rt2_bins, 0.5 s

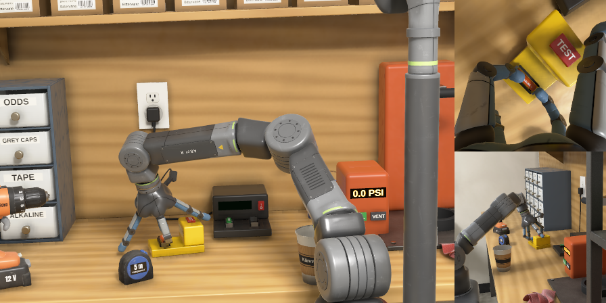R 392 -469 41, -20 -34 -92, -26 92 -28, 30, tips 0 -23 133, 109 0 134, 0 23 132, -112 0 132. Camera 265 1324 611, -2 -98 -20, -100 3 -4

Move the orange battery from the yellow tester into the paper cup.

0 131 124 130 167 137 123 167 128 121 130 128 128 128 128 136 130 127 128 127
